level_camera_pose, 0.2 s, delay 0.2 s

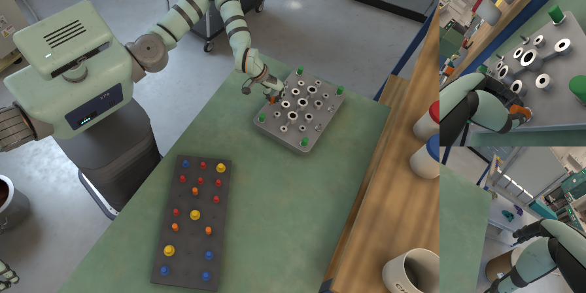R -377 573 114, 0 100 0, 51 0 -86, 81, tips 13 -10 103, 18 89 104, 3 90 105. L 193 849 699, 5 100 5, -100 5 6, 6, tips 13 -30 104, 20 -48 105, 6 -49 104. Base. Camera 908, 1 86 51, 100 -1 0
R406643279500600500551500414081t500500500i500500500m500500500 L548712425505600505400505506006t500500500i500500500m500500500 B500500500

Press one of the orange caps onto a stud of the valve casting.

R406643278500600500551500414081 L548713425504600505400504506000t501490496i499506498m499505498
